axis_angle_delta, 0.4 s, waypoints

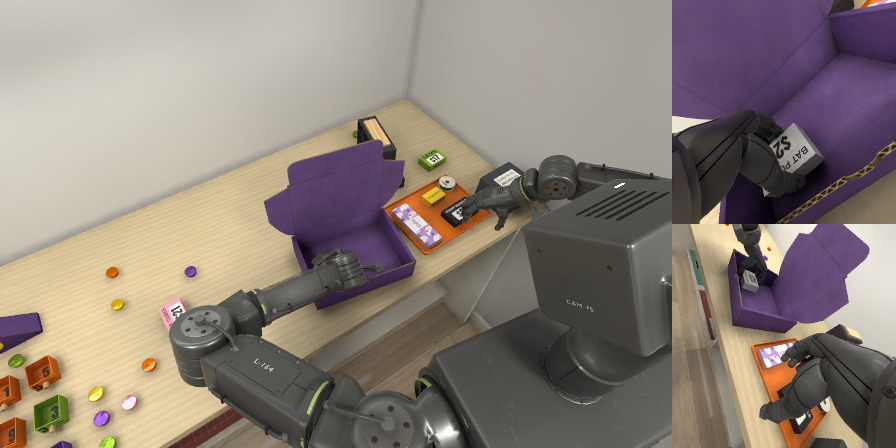R 427 -244 132, 0 0 -100, 71 71 0, 62, tips 13 2 104, 18 76 106, 3 76 105, -11 77 102, -23 78 91. L 488 115 30, 0 0 -100, -100 1 0, 47, tips 13 -9 105, 17 -69 105, 3 -68 105, -11 -68 102, -23 -67 91. Base. Camera 25 287 865, 57 -22 -79, -38 -92 -2

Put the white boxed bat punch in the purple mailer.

right position: 0.0 0.0 0.0; gripper: 6.2; thumb: 0.0 0.0 0.0; index: 0.0 0.0 0.0; middle: 0.0 0.0 0.0; ring: 0.0 0.0 0.0; little: 0.0 -0.1 0.0
left position: 0.0 0.0 -0.9; rotation: -0.48 -0.45 -0.75 0.1; gripper: 5.1; thumb: 0.0 0.3 0.0; index: 0.0 -0.3 0.0; middle: 0.0 -0.2 0.0; ring: 0.0 -0.3 0.0; little: 0.0 -0.3 0.0
